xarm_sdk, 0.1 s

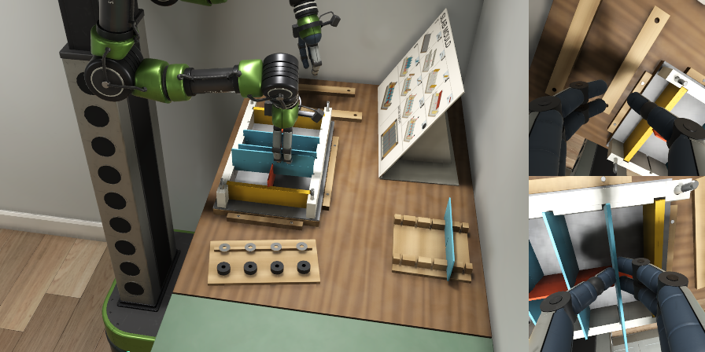R 348 -171 971, 2 -13 -99, -3 -99 13, 0, tips 0 -7 144, 12 6 146, -12 6 146. L 370 177 1010, 11 10 -99, 42 -91 -4, 22, tips 0 20 145, 12 -19 146, -12 -19 146. Base. Camera 496 -1257 1833, -14 75 -64, 98 17 0
right.set_servo_cartesian([347.9, -171.0, 971.1, 172.5, -1.2, -1.3])
right.set_gripper_position(0)
right.move_thumb(0.0, -7.5, 143.6)
right.move_index(11.5, 5.9, 146.0)
right.move_middle(-11.5, 6.5, 145.7)
left.set_servo_cartesian([370.0, 176.8, 1009.6, -177.6, -8.0, 24.6])
left.set_gripper_position(146)
left.move_thumb(0.0, 19.9, 144.9)
left.move_index(11.5, -18.9, 146.4)
left.move_middle(-11.5, -18.8, 146.4)
base.move(0.0, 0.0, 0.0)

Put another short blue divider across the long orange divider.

right.set_servo_cartesian([349.6, -171.2, 950.6, 172.7, -0.1, -1.3])
right.set_gripper_position(4)
right.move_thumb(0.0, 14.3, 130.9)
right.move_index(11.5, -14.9, 135.1)
right.move_middle(-11.5, -13.5, 134.8)
left.set_servo_cartesian([370.3, 176.7, 1009.5, -177.6, -8.0, 24.6])
left.set_gripper_position(148)
left.move_thumb(0.0, 19.6, 145.0)
left.move_index(11.5, -19.2, 146.5)
left.move_middle(-11.5, -19.1, 146.5)
